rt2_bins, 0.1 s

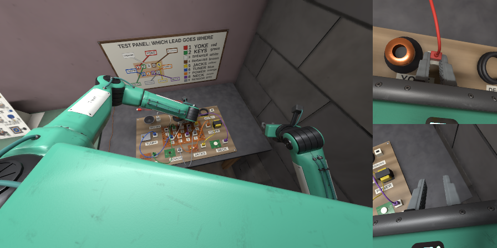R 499 -303 238, 70 0 -71, 10 -99 10, 30. L 627 117 52, 57 25 -79, 39 -92 -1, 17. Base. Camera 122 13 737, 52 11 -85, 20 -98 0

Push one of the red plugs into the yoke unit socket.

0 128 128 128 128 128 128 186 128 129 129 128 128 128 255 128 128 128
